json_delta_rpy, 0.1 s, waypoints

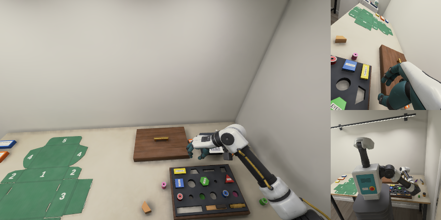R 396 -259 113, 1 13 -99, 55 83 11, 25, tips 15 26 124, 23 66 125, 6 67 125, -10 40 66, -21 39 59. Base. Camera 74 -26 706, 75 -19 -63, -25 -97 0

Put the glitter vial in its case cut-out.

{"arm": {"position": {"x": 44.3, "y": -59.6, "z": -0.5}, "rotation": {"roll": -1.3, "pitch": 0.8, "yaw": -9.5}, "grip": 0.23, "thumb": {"thumb_x": -0.2, "thumb_y": -0.1, "thumb_z": 1.0}, "index": {"index_x": 0.3, "index_y": 0.9, "index_z": 0.0}, "middle": {"middle_x": 0.3, "middle_y": 0.1, "middle_z": 1.0}, "ring": {"ring_x": 0.0, "ring_y": -0.3, "ring_z": 1.1}, "little": {"little_x": 0.2, "little_y": 0.0, "little_z": 1.0}}, "base": {"forward": -0.4, "left": 0.1, "turn_left": 0.0}}
